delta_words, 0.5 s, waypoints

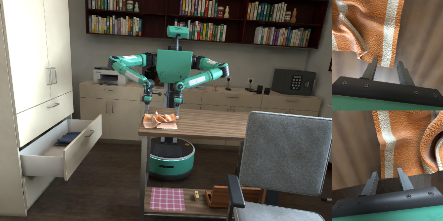R -116 444 1589, 0 100 -5, -2 -5 -100, 47. L 106 444 1584, -1 100 -6, 1 6 100, 47. Base. Camera 909, 2 26 97, 100 -6 0

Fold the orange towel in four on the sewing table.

R left 1 down 14 tipaway 0 L down 15 tipaway 0 B500500500
